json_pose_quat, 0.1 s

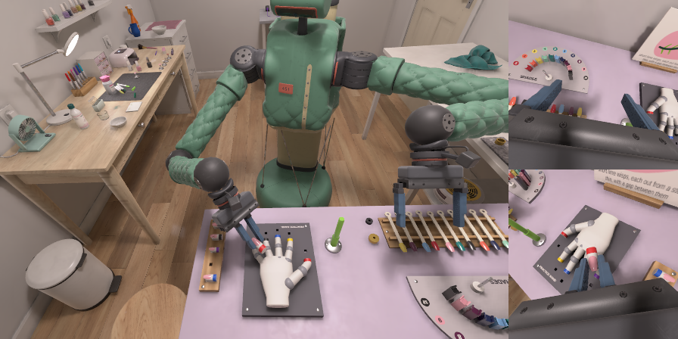R 857 8 90, 34 59 -73, 87 -50 0, 18. L 774 389 192, 68 16 -72, 24 -97 1, 110. Base. Camera 1156 131 675, -67 -24 -71, -27 96 -7
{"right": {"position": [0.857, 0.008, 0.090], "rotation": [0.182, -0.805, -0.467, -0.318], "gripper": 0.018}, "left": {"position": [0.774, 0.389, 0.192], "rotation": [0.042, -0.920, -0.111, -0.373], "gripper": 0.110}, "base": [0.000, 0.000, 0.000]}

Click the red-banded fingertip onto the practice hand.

{"right": {"position": [0.837, 0.041, 0.089], "rotation": [0.153, -0.843, -0.395, -0.332], "gripper": 0.000}}
